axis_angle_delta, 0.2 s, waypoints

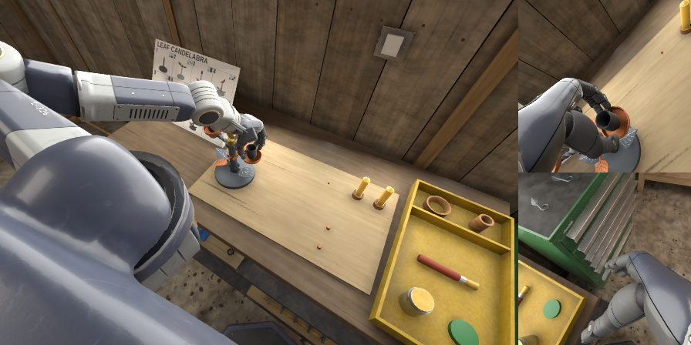R 288 -406 204, 51 47 -72, 33 -88 -34, 96, tips 15 -12 123, 21 106 124, 4 106 125, -13 107 122, -28 104 102. L 434 382 191, -1 1 -100, -100 3 1, 41, tips 15 -19 124, 24 -75 125, 6 -75 125, -10 -40 66, -22 -39 60. Base. Head 41 51. Camera 89 50 689, 47 41 -78, 66 -75 0

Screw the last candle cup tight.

right position: 0.0 0.0 0.0
left position: 0.0 -0.1 0.0; rotation: -0.02 -0.01 1.00 13.5; gripper: 4.1; thumb: 0.0 0.0 0.0; ring: 0.0 0.0 0.0; little: 0.0 0.0 0.0
head: -0.1 0.0
